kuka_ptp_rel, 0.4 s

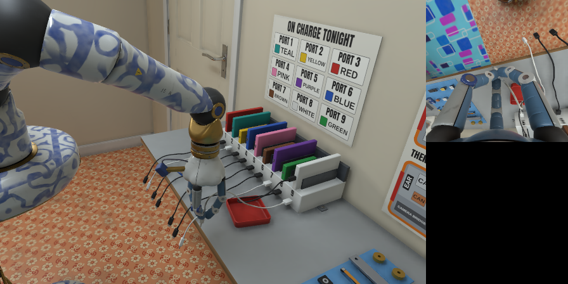R joints 73 60 59 100 -65 62 -31, 449 -286 883, -5 -8 -100, 73 68 -9, 2, tips 0 -5 145, 10 3 146, -11 5 147. Torso joints 578. Base. Camera 198 -784 1367, 42 77 -47, 89 -46 4

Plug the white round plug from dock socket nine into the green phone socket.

PTP_REL {A1 -2.38, A2 -1.86, A3 1.50, A4 -2.37, A5 -0.76, A6 4.80, A7 -14.27}
GRIP(0.0)
